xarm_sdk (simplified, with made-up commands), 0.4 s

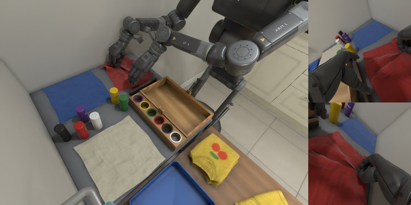R 458 -371 15, 0 0 -100, 100 0 0, 0, tips 16 53 119, 20 61 126, 4 55 124, -13 54 122, -28 55 109. L 453 -184 75, 0 -14 -99, -100 0 0, 96, tips 15 13 123, 21 -106 124, 4 -106 125, -12 -107 122, -28 -104 102. Base. Camera 817 289 608, -45 -43 -78, -76 64 8
right.set_servo_cartesian([457.8, -371.2, 15.1, -179.8, 0.1, 90.0])
right.set_gripper_position(0)
right.move_thumb(16.2, 52.7, 118.8)
right.move_index(20.3, 60.8, 125.6)
right.move_middle(4.2, 55.4, 123.7)
right.move_ring(-12.9, 53.6, 121.8)
right.move_little(-27.5, 55.4, 109.3)
left.set_servo_cartesian([452.6, -183.5, 74.6, -180.0, -8.3, -90.1])
left.set_gripper_position(850)
left.move_thumb(15.5, 12.5, 122.8)
left.move_index(21.3, -105.8, 124.0)
left.move_middle(3.9, -106.3, 125.4)
left.move_ring(-12.4, -106.6, 121.7)
left.move_little(-28.1, -104.1, 102.4)
base.move(0.0, 0.0, 0.0)

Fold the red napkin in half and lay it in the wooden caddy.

right.set_servo_cartesian([455.5, -371.7, 10.2, -179.1, 0.2, 90.0])
right.move_thumb(18.9, 68.8, 109.5)
right.move_index(20.2, 42.8, 118.2)
right.move_middle(4.3, 49.7, 120.9)
right.move_ring(-12.9, 53.5, 121.8)
right.move_little(-27.0, 56.3, 109.3)
left.set_servo_cartesian([452.7, -183.6, 74.5, -180.0, -8.2, -90.0])
left.move_thumb(15.5, 12.6, 122.8)
left.move_index(21.1, -105.4, 123.7)
left.move_middle(4.5, -106.2, 125.3)
left.move_ring(-13.0, -107.1, 121.4)
left.move_little(-27.9, -103.9, 102.3)
base.move(0.0, -0.1, 0.0)
